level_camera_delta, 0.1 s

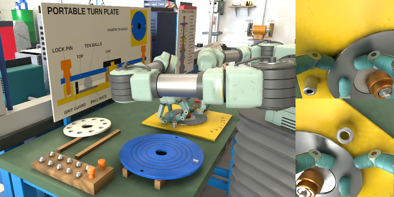R 219 409 1047, -13 99 -10, 89 7 -45, 32, tips 0 -24 132, 21 12 133, -21 12 132. L 104 408 966, 14 99 9, -9 -8 99, 32, tips 0 24 133, 21 -12 132, -21 -12 133. Base. Camera 424, 0 31 95, 100 -1 0

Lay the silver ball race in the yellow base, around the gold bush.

R495502494500499501485t500500500i478488483m500500500 L506503503501501500485t500501500i479513483m500499501 B500500500
